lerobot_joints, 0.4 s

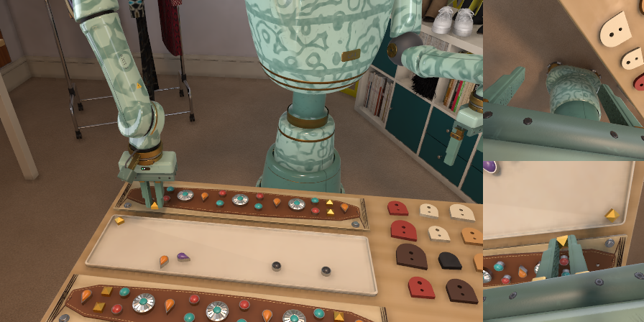R joints 28 89 -93 97 -118 28 45, 164 -541 59, 0 -1 -100, -49 -87 1, 15. L joints 14 -4 -9 93 46 -131 57, 408 171 101, 0 0 -100, 0 -100 0, 110. Torso joints 447. Base. Camera 845 -683 628, -73 39 -57, 48 88 -1
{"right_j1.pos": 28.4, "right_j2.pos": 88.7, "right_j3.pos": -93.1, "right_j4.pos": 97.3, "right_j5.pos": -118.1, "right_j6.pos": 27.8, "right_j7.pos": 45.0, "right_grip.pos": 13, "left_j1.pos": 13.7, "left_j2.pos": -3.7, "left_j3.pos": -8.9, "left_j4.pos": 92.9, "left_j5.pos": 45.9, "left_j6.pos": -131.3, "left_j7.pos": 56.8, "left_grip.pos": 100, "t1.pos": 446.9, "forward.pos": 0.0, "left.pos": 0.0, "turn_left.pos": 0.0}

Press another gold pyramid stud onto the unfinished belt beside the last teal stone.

{"right_j1.pos": 22.1, "right_j2.pos": 91.7, "right_j3.pos": -99.5, "right_j4.pos": 105.3, "right_j5.pos": -149.2, "right_j6.pos": 19.7, "right_j7.pos": 84.5, "right_grip.pos": 0, "left_j1.pos": 13.7, "left_j2.pos": -3.7, "left_j3.pos": -8.9, "left_j4.pos": 92.9, "left_j5.pos": 45.9, "left_j6.pos": -131.3, "left_j7.pos": 56.8, "left_grip.pos": 100, "t1.pos": 446.9, "forward.pos": 0.0, "left.pos": 0.0, "turn_left.pos": 0.0}
